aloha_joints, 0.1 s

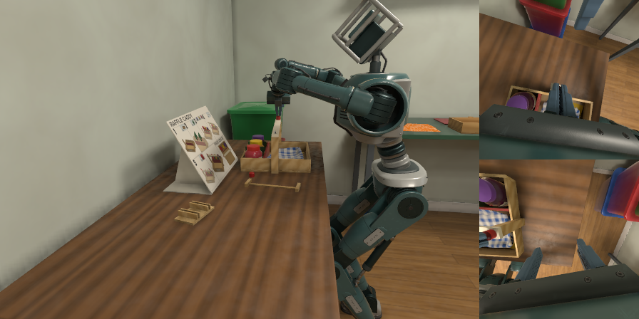R joints 121 72 -103 94 101 -105 2, 426 -423 1031, 2 1 -100, 35 -94 0, 68. L joints 107 -13 -95 68 111 -56 -7, 416 -262 1008, 5 -53 -85, -100 -7 -1, 3. Torso joints 326. Base. Camera 244 1287 1248, 23 -93 -30, -97 -23 -3
[1.863, -0.226, -1.653, 1.184, 1.945, -0.985, -0.127, 0.03, 2.106, 1.258, -1.797, 1.647, 1.759, -1.825, 0.043, 0.62, 0.326, 0.000, 0.000, 0.000]

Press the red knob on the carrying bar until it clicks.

[1.895, -0.157, -1.635, 1.239, 1.964, -1.057, -0.104, 0.37, 2.109, 1.257, -1.796, 1.648, 1.760, -1.829, 0.045, 0.62, 0.325, 0.000, 0.000, 0.000]
